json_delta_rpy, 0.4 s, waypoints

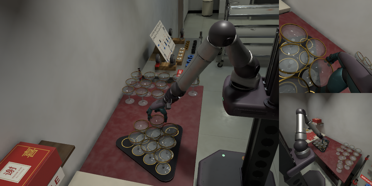R 488 163 120, 0 -1 -100, 100 -9 0, 73, tips 15 5 125, 24 95 126, 6 90 125, -10 43 56, -22 42 51. Base. Camera 242 1113 960, 28 -78 -56, -96 -27 -9

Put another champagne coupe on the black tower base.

{"arm": {"position": {"x": 0.2, "y": 2.0, "z": -7.6}, "rotation": {"roll": 0.1, "pitch": 0.0, "yaw": 0.2}, "grip": 0.78, "thumb": {"thumb_x": 0.0, "thumb_y": -2.3, "thumb_z": 0.0}, "index": {"index_x": -0.1, "index_y": 1.8, "index_z": 0.0}, "middle": {"middle_x": 0.0, "middle_y": 2.2, "middle_z": 0.1}, "ring": {"ring_x": -0.1, "ring_y": 0.3, "ring_z": -0.3}, "little": {"little_x": 0.7, "little_y": -0.8, "little_z": 0.6}}, "base": {"forward": 0.0, "left": -0.1, "turn_left": 0.0}}
